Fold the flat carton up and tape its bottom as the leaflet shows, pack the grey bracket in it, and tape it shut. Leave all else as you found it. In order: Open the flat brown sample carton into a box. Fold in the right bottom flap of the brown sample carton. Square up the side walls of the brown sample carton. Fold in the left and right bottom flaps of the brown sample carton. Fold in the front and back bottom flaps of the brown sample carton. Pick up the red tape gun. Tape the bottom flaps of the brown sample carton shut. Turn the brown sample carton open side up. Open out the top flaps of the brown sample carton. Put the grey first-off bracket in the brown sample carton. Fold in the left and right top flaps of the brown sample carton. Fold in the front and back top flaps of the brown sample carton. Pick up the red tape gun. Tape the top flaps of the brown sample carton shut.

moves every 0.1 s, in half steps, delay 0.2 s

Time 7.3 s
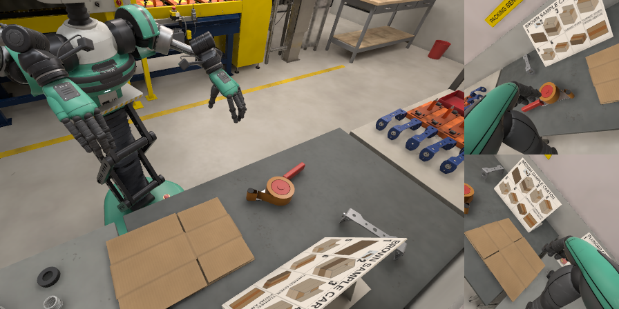C545 R425601362501600500579500438096t515488623i521606624m504606625r487607622l472604602e320547376 L502620423501600499422501562096t515512623i521394624m504394625r488393622l472396602e484614513

R502464499e504452500 L500464500e492466498
R500474500e503460498 L500474500e492474498
R500486500 L500486500e493488497
L500496500501500502500e495504496
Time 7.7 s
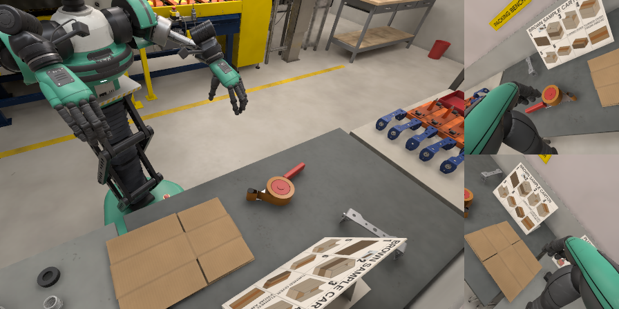C545 R426592362501600500579500438096t515488623i521606624m504606625r487607622l472604602e320537376 L502612423501600499422501562096t515512623i521394624m504394625r488393622l472396602e482607513

R500500500501500502500
hold
hold
hold
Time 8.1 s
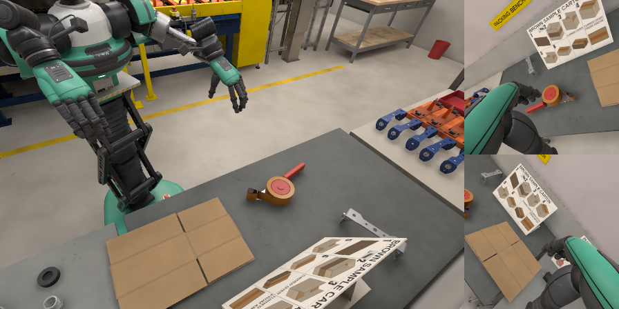C545 R426591362500600501579501438096t515488623i521606624m504606625r487607622l472604602e321534376 L502611423500600500422500562096t515512623i521394624m504394625r488393622l472396602e481606512

Lt501499500i500499500
Lt524485503i501491496m500495499r500499500
Lt552455494i503480490m500483497r499490497l498498498
Lt557427475i505465476m500470490r497479491l496495496
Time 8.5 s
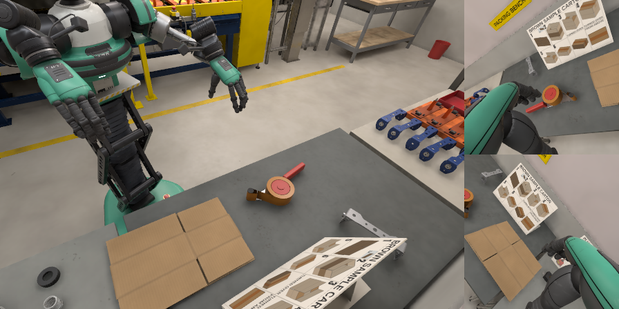C545 R426591362500600501579501438096t515488623i521606624m504606625r487607622l472604602e321534376 L502611423500600500422500562096t522509624i521393624m504393625r487393622l472396602e481606512

Lt528413457i505469475m500463481r496475486l492487490
Lt492428459i503483484m500473482r496475482l490482484
Lr498485487l492485485
Lt483483491i500499498m501494494r499490490l496494493
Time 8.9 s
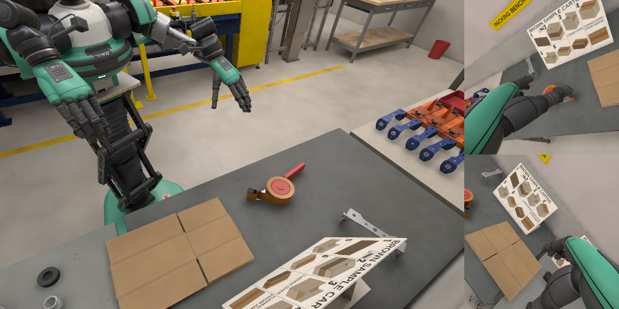C545 R426591362500600501579501438096t515488623i521606624m504606625r487607622l472604602e321534376 L502611423500600500422500562053t579426592i526359600m504356611r484369610l466388597e481606512

Lt490493497l498497496
Rt502501500i500501500 Lt494497499
Rt524515503i501509496m500505499r500501500
Rt552545494i502520490m500517497r499510496l499503498 Lt499499499
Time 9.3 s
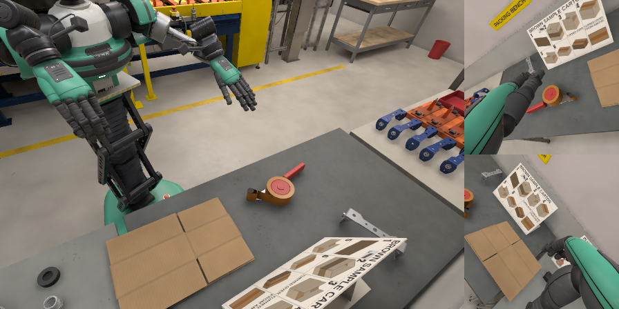C545 R426591362500600501579501438096t515488623i521606624m504606625r487607622l472604602e321534376 L502611423500600500422500562031t558398576i527357597m505346602r482355598l460378586e481606512

Rt557573475i505535476m500530490r498521491l496505496 Ll500499498
Rt528587457i505531475m500537481r496525487l491512490 Lt500499499
Rt492572459i503517484m501527482r496525482l489518483
Lt501500500l500499499
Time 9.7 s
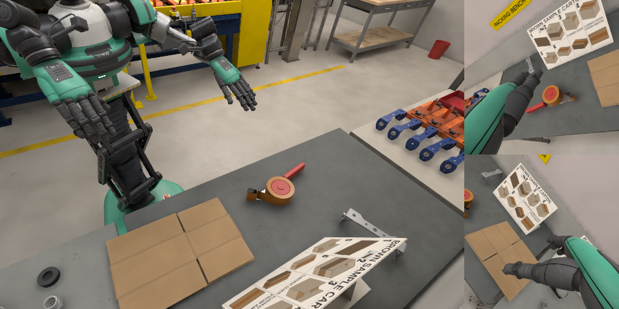C545 R426591362500600501579501438073t577544609i525633608m504631619r486623615l470606601e321534376 L502611423500600500422500562030t556396575i527357597m505346602r482355597l460377586e481606512

Rt483517490i500501498m500506494r499510490l496507491 Lt499500500
Rt490507497m500503497l499503496 Ll500498498
R495498491502506496500t494503499 Lt497499500l500498498
R481496465510524482500 Lt500499500
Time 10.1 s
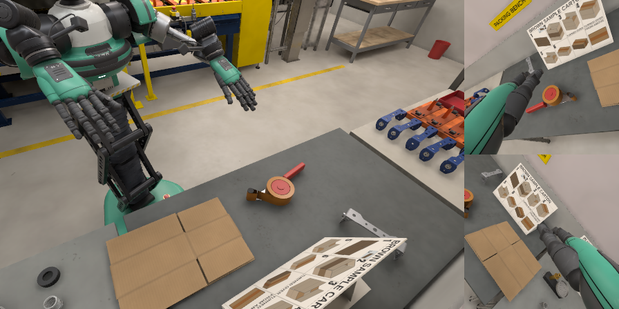C545 R426591362500600501579501438032t560601576i526643598m504653603r483644599l461621588e321534376 L502611423500600500422500562030t557397574i527357597m505346602r482355597l460377585e481606512

R469496439521542469500t499501499 Lt500499500
R462502432530550464500t500501499 Lt502501500
R467510436532548464500 Ll500501501
R475518445534546463500 Lt500501500
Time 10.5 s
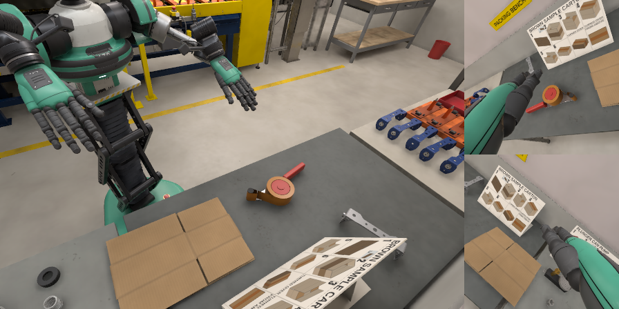C545 R422590354516598509565497424030t556603575i526643597m505654602r483645598l461621588e314540374 L502611423500600500422500562029t555396574i527357597m505346602r482355597l460376584e481606512

R486526457538544461500t501500500 Lt499500500
R499532470540540462500e474598488
R513536483543536463500e486548499
R527538498546534464500t499500500
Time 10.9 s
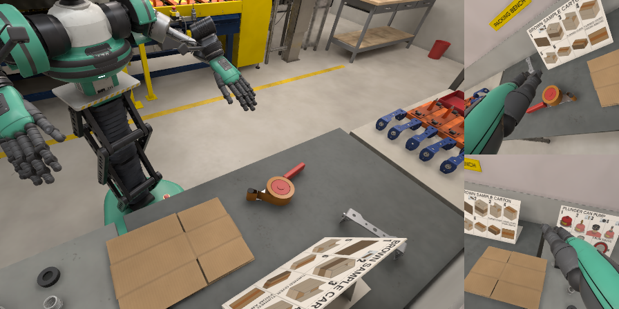C545 R419594345546586523537505407030t557604574i526643597m505654602r483645598l461621588e304561370 L502611423500600500422500562030t555397574i527357597m505346602r482355597l460377585e481606512

R541542515551530465500t498501500
R561542536553522464500
R575540551554518466500t500501500e540626474
R584534567553512471500t500500499e559642479
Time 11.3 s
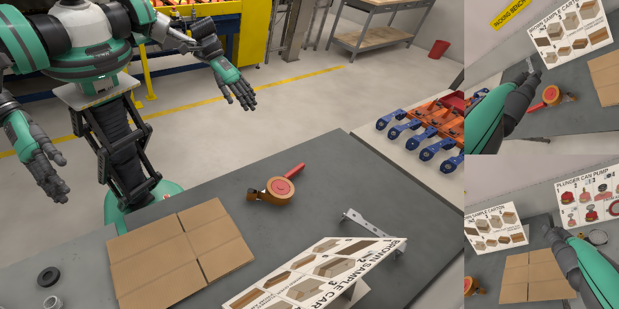C545 R429601347574556537521534408030t556604574i526643597m505654602r483645598l461621588e304575368 L502611423500600500422500562030t555396574i527357597m505346602r482355597l460377585e481606512

R582522575547506477500t501500500
R571514572536500483500t499500500
R552508560523500488500
R527504533511500496500t499500500l499502497
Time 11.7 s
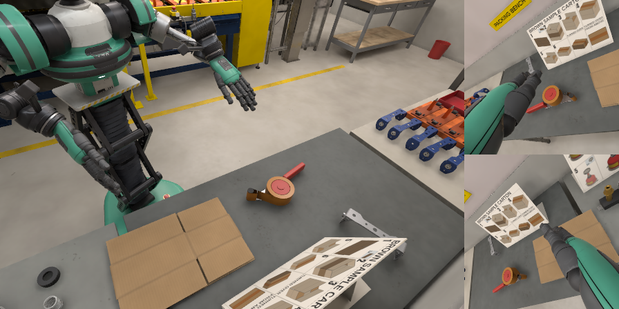C545 R445606361584528547524558422030t557603574i526643597m505654602r483645598l461621588e317600365 L502611422500600500422500562030t555396574i527357597m505346602r482355597l460377585e481606512

R507500512503500498500t498501500
hold
hold
Rt501499500
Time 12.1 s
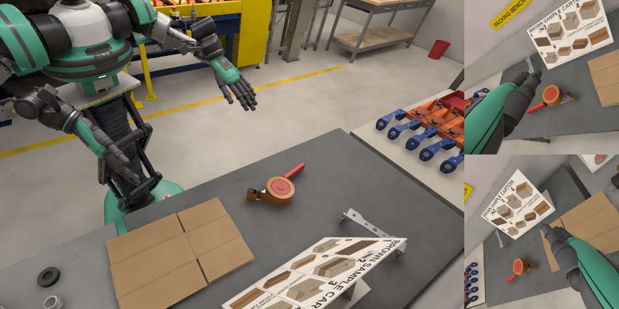C545 R449606366584524548525562425030t556604574i526643597m505654602r483645598l460621588e320604365 L502611423500600500422500562030t555396574i527357597m505346602r482355597l460377585e481606512

Rt501500500
L500498504491492508500
L500494507480482521500
Rt499500500 L498494508473474530500
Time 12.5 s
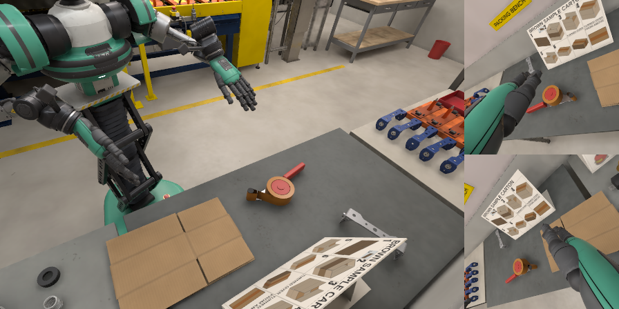C545 R449606366584524548526561425030t556604574i526643597m505654602r483645598l460621588e320604365 L502610423499600498420500561030t555396574i527357597m505346602r482355597l460377585e481606512

R500498500 L498494508470472532500
L498496508470472532500
L499496510470472532500
R500500500 L499498510470472532500
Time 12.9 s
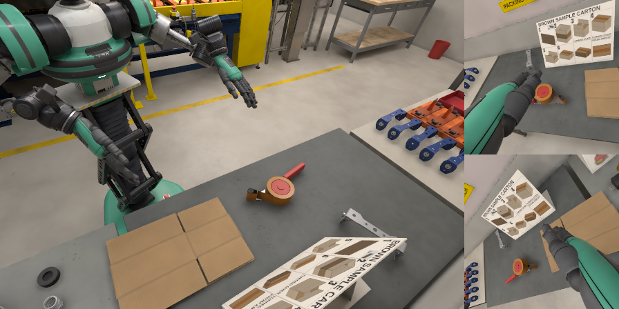C545 R449606366584524548526561425029t555604574i526643597m505654602r483645598l460621588e320604365 L501609423482596479412494547030t555396574i527357597m505346602r482355597l460377585e479610515

L496498509470472532500
L496498509470472532500
L496498509473472532500
L495498508473472532500
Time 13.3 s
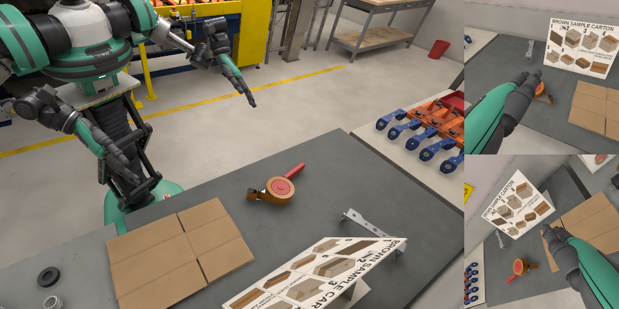C545 R449606365584524548526561425029t555604574i526643597m505654602r483645598l460621588e320604365 L500608425467581451407480530030t555396574i527357597m505346602r482355597l460377585e474618520

L495498508470472532500
L493498509470472532500
L493498509470474532500
L492498507470474532500
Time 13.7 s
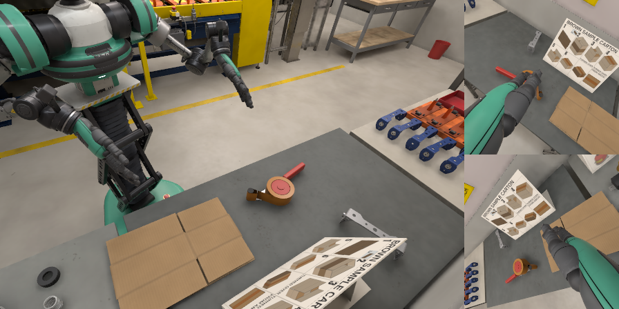C545 R449606365584524548526561425029t555604574i526643597m505654602r483645598l460621588e320604365 L499607425462563432408465519030t555396574i527357597m505346602r482355597l460377585e470624522

L492500507470472532500
Rl500502497 L492500507472472531500
L492500507472472531500
L493500504479480524500
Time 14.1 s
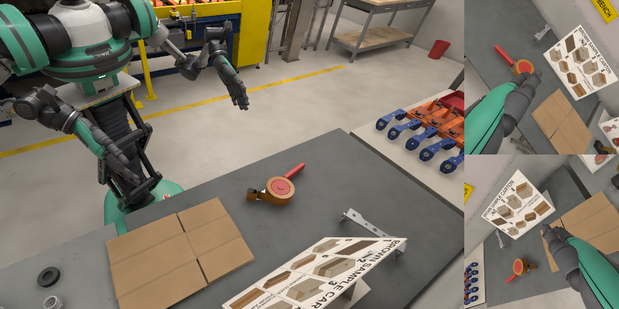C545 R449606366584524548526561425029t555604574i526643597m505654602r483645598l460621587e320604365 L498606426467535412416446510030t555396574i527357597m505346602r482355597l460377585e460634525

L497500502
hold
hold
B501500499
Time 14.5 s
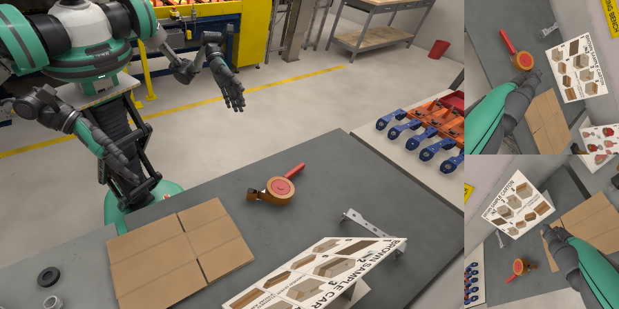C545 R449606366584524548526561425029t555604574i526643597m505654602r483645598l461621588e320604365 L497606427472524407422438508030t555396574i527357597m505346602r482355597l460377585e455638525

B505502494
B512505484
B520508474
B527509465
B533511458
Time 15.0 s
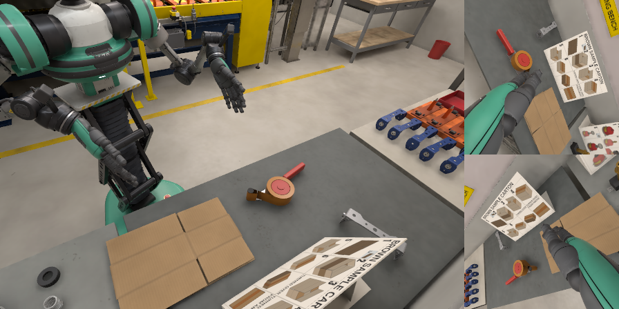C545 R447605363586523546524561425029t555604574i526643597m505654602r483645598l461621588e320604366 L498605423469524408422439510030t555396574i527357597m505346602r482355597l460377585e461638520

B538513451
B541514447
B543514445
B542514445
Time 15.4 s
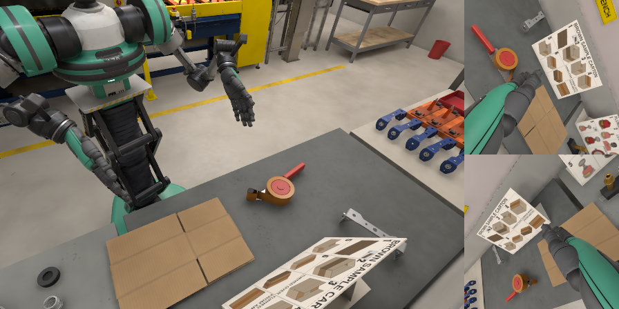C545 R448606351590524537515561423029t555604574i526643597m505654602r483645598l461621588e321604368 L505606406460524412423439518030t555396574i527357597m505346602r482355597l460377585e476638508

B540514447
B537513452
B533512458
B526510466
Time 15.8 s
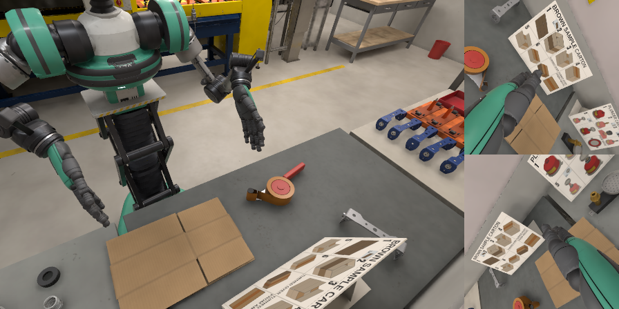C545 R445606335595524522503561421029t555604574i526643597m505654602r483645598l461621587e322604371 L510606380447524419427438530030t555396574i527357597m505346602r482355597l460377585e496638486

B519507475
B511504486
hold
hold
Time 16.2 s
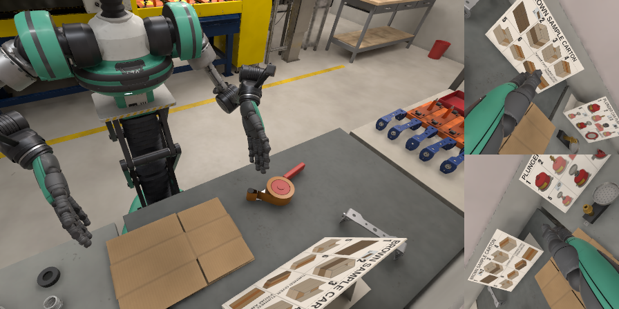C545 R443606324596524513495562421029t555604574i526643597m505654602r483645598l461621587e323604373 L511606363439524425431438537030t555396574i527357597m505346602r482355597l460377585e508638470

hold
hold
hold
hold
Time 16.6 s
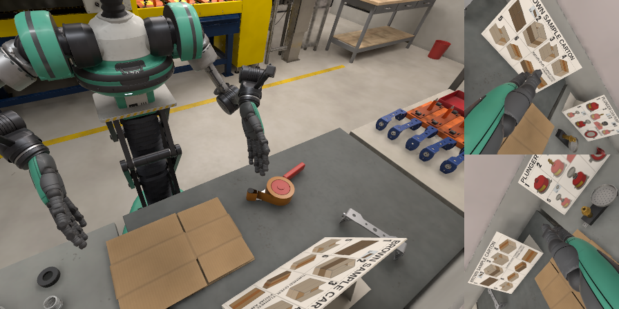C545 R441606324596524512495561421029t555604574i526643597m505654602r483645598l461621587e323604373 L510605362438524425431439538030t555396574i527357597m505346602r482355597l460377585e509638468

hold
hold
hold
hold
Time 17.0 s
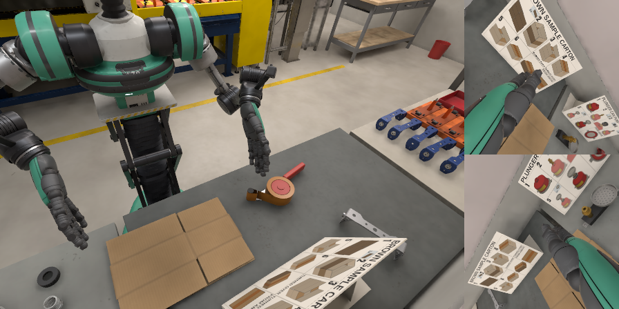C545 R442606324596524512495561421029t555604574i526643597m505654602r483645598l461622587e323604373 L511606361438524425431438538030t555396574i527357597m505346602r482355597l460377585e509638468

R493544492 L498544497
R487586487499498503500 L493588492502500499500
R483612482 L489612490
R483608482 L489608490501498497500
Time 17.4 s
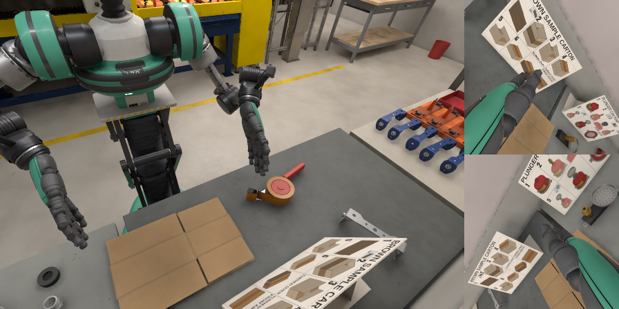C545 R441611323596524512495561421029t555604574i526643597m505654602r483645598l461622587e322605375 L510611361438524425431439538030t555396574i527357597m505346602r482355597l460377585e506640472

R484606484498500501500 L490606492
R485602486498500504500 L491602493
R488598488 L495598496502498499500
R493594492l499502497 L498594497
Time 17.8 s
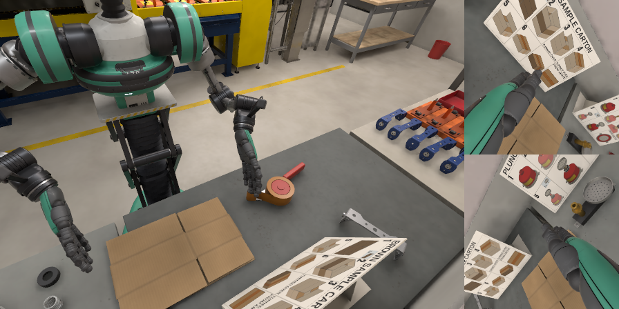C545 R438630320596525513495561421029t555604574i526643597m505654602r483645598l460622587e321609378 L508631359439525425430439537030t555396574i527357597m505346602r482355597l460377585e500644478

R495592496 L499592498
R496590498e514526508 L497588499
R497584499500500500500 L498584501
R499576498 L500576500
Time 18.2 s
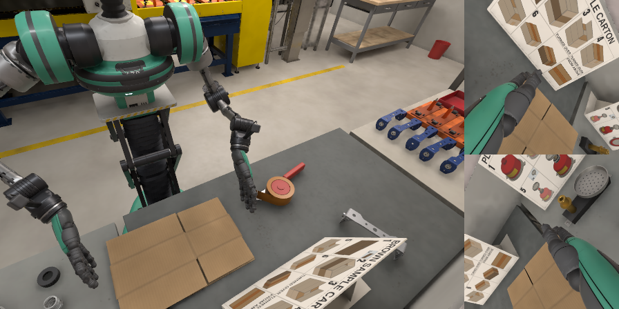C545 R436653318596526513495560420029t555604574i526643597m505654602r483645598l460622587e323616382 L508652358439526425429440537030t555396574i527357597m505346602r482355597l460377585e493647483

R500550500 L501550502
hold
hold
hold
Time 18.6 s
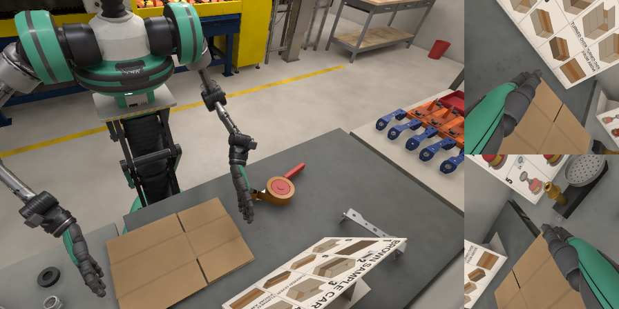C545 R436665318596526513495560420029t555604574i526643597m505654602r483645598l460622587e326620382 L507665358439526425429440537030t555396574i527357597m505346602r482355597l460377585e490647484

hold
hold
L501498497
hold
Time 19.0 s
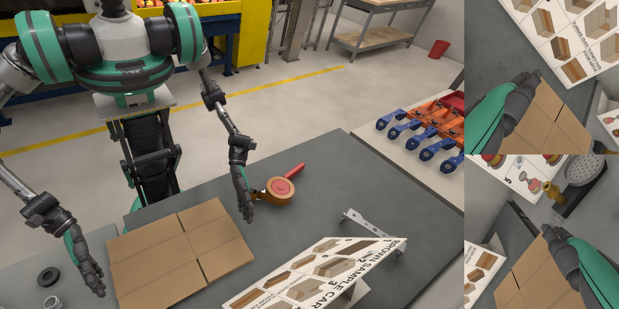C545 R436665318596526513495560420029t555604574i526643597m505654602r483645598l460622587e326620382 L507665359439526425429439536030t555396574i527357597m505346602r482355597l460377585e490647484

hold
hold
R501522502 L501520502
R501544502 L501542502
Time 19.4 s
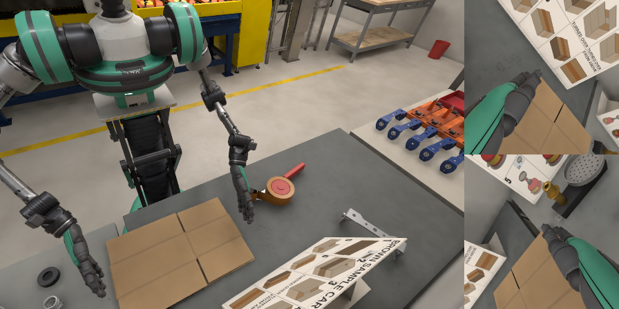C545 R436665318596526513495560420029t555604574i526643597m505654602r483645598l460622587e326620382 L508665358439526425429439536030t555396574i527357597m505346602r482355597l460377585e490647484

R500556504 L499556503
R501550502 L499552503
R499532503 L501534502
R500512500 L501512502
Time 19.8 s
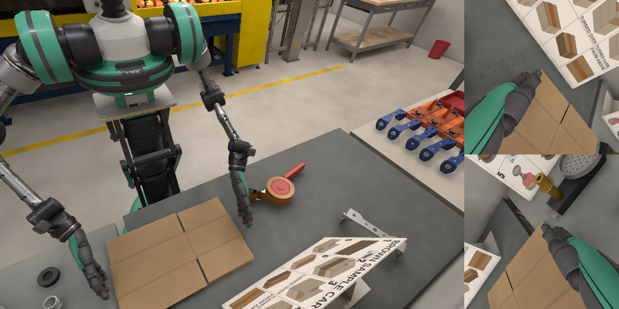C545 R436674319596526513495560420029t555604574i526643597m505654602r483645598l460622587e328622383 L508674359439526425429439536030t555396574i527357597m505346602r482355597l460377585e490648484

hold
hold
hold
R500504500 L500504500
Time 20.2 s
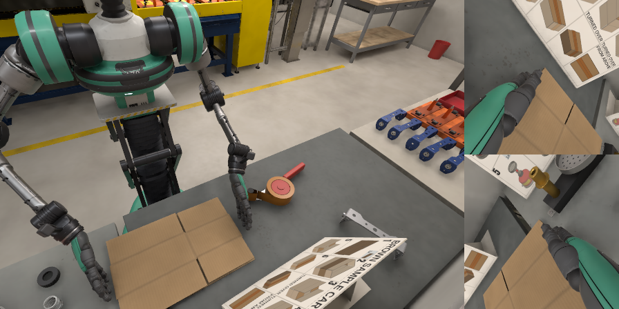C545 R436677319596526513495560420029t555604574i526643597m505654602r483645598l460622586e329624383 L508676359439526425429439536030t555396574i527357597m505346602r482355597l460377585e489648484

R500508500 L500510500
R500512500 L500512500
R500500500 L500500500
Rl500501499 Ll499500500
Rl499502497 Lr498500499
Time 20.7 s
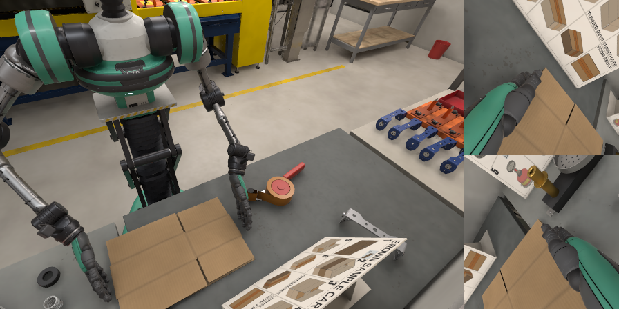C545 R436678319596526513495560420029t555604574i526643597m505654602r483645598l460622586e329624383 L508677359439526425429440536030t555396574i527357597m505346602r484355598l461377585e489648484

Rl500502498
R500498500 Ll499500499
Lr499501501
Rl500501499 Ll499500500
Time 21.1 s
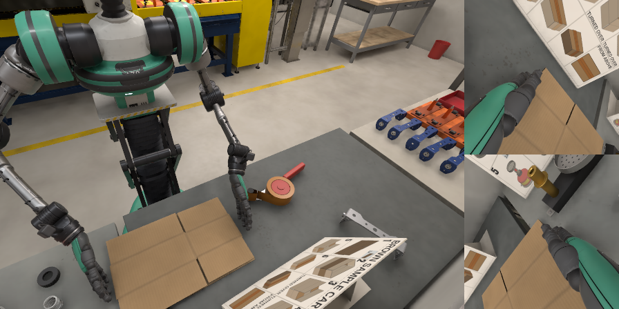C545 R436678319596526513494560420029t555604574i526643597m505654602r483645598l460623586e329624383 L508677359439526425429440536030t555396574i527357597m505346602r483355597l460377585e489648484

R500502500 Ll500500501
R500508500 Lr499501501
R500512500501500502500 Ll500500499
R500498500500500500500l499499501 Ll499499498
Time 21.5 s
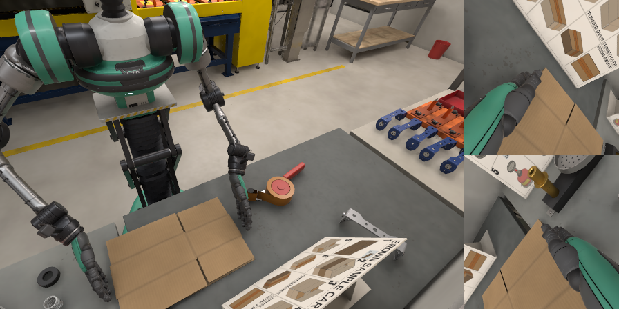C545 R436678319596526513494560420029t555604574i526643597m505654602r483645598l460624584e329624383 L508677359439526425429440536030t555396574i527357597m505346602r483356598l460377585e489648484

Rr498501499 Lr499500501
Rl498500500 Ll500498498
Rl500499500 Lr499499499
R501500502l500501499 Lr499498498l500499499
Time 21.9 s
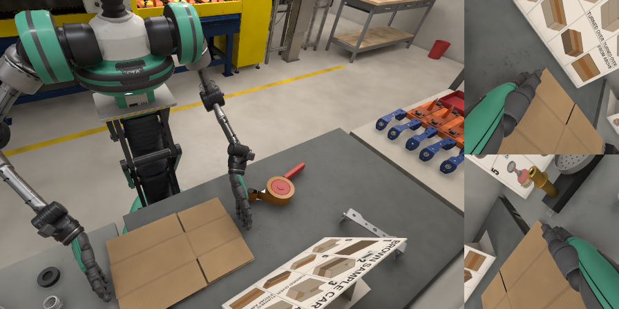C545 R436678319596526513494560420029t555604574i526643597m505654602r482645597l460623585e329624384 L508677359439526425429440536030t555396574i527357597m505346602r482357599l460378587e489648484

Rl500499500 Ll500499498
Lr499498497
R509502507499500503500l500499501 L499498498498500504500r499500500
R515502510500500504500 L496496498494500510500r499499498l500499499
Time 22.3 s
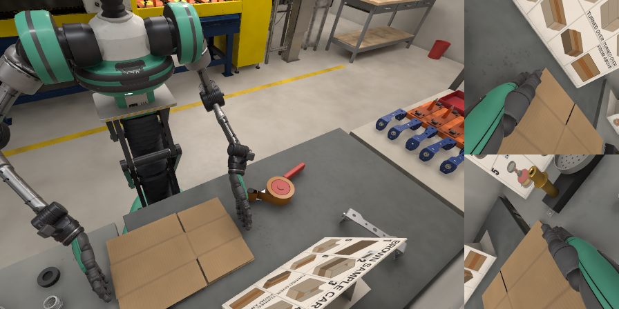C545 R436678319596526513494560420029t555604574i526643597m505654602r482645597l460624585e329624384 L508677359439526425429440536030t555396574i527357597m505346602r483356599l460377585e489648484

R519502512500500504500 L493496497492500514500r499499498
R519502512499500505500 L493496497492500514500r498498497
R520502514498500504500r499500499 L493496497492500514500r498499499l499499498
R519502512498500504500 L493496497494500513500
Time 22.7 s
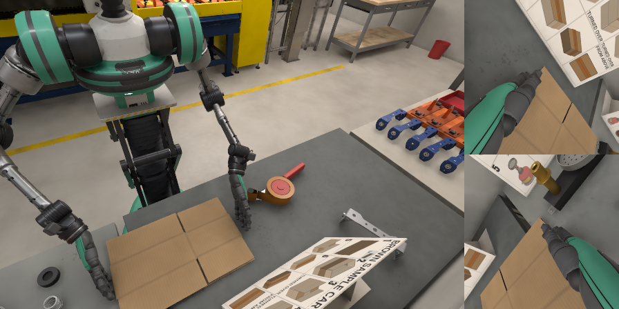C545 R438678320595528513493559420029t555604574i526643597m505654602r483645597l460623585e331626384 L507676358438521424432437538030t555396574i527357597m505346602r483355597l461377586e489648484

R512502505r499499500 L495498499496500509500r497501502
R508500502 L495500499l499500500
Rr499500501 Lr497502502l499500500
Rr499500500 Lr497503503
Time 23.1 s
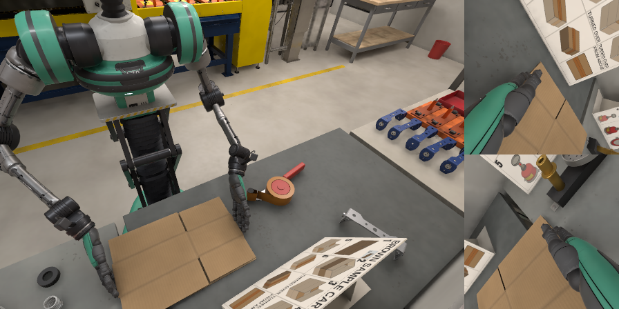C545 R441678322594532512491558419030t555604574i526643597m505654601r482646595l460624584e333629386 L506675358437513423436434541030t555396574i527357597m505346602r483353595l461377585e488648484

Rr499498502 Lr497502502l499500499
R505500504r500497504l500498502 L491502496r497501501
R509500507r500498503 L488502495r497502501l499500499
Rm499499501r500497503l500498503 Ll499501500
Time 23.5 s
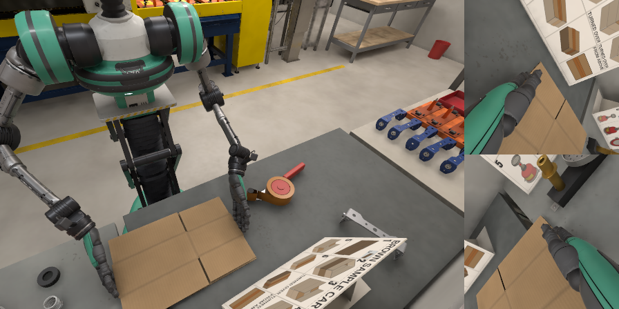C545 R442678322594532512491557419030t555604574i526643597m505654601r482646595l460624584e333629386 L506675358437513423436434540030t555396574i527357597m505346602r483354596l460376584e488648484

Rr500496505 Lr497503503l499501500
Rl501497504 L491502496499502505500r497502503l499501499
Rm499498501l501497503 Lr497503504l499500499
Rr500495506l501497503 Ll498500498
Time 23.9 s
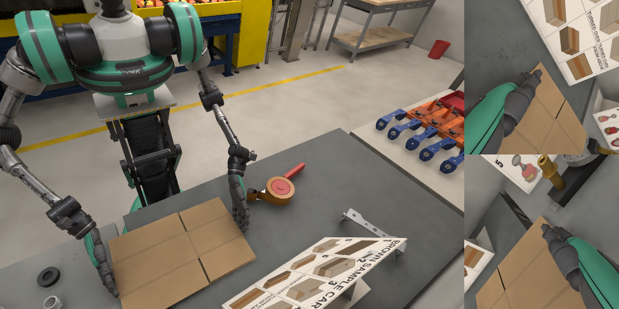C545 R442678322594533511490557418030t555604574i526643597m505654601r482647595l460625583e333630387 L506675358438514423436435540030t555396574i527357597m505346602r483354595l461376584e488648484

R508496505m499499501l500498502 Lr497504504l498499497
R508478505r500494506l500496504 Lr497504505l498499496
R510456506 Ll498499496
R513428506m500499502 Lr497505506l498498495
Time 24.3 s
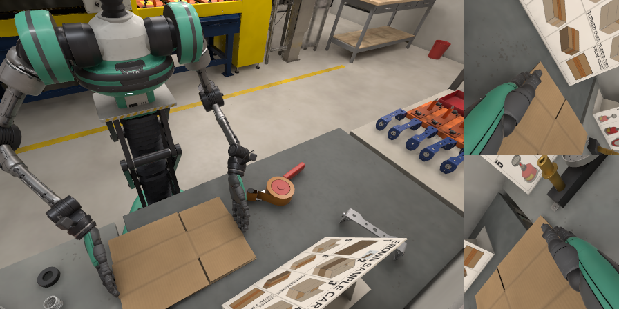C545 R442678322594533511490557418029t555604574i526643597m504653602r482647596l460624584e333630387 L506675358438514423436435540030t555396574i527357597m505346602r483354595l460376584e488648484

R518410510r501495506l501496504 L492502498r497504505l498498495
R522404513m499500500r501494506e490478483 L496500500494502510500l498498495
R525406515m499500499r501494506l501497504 L498500501493502516500l498498495
R527412514 L502500503491502520500r497506506l498498494
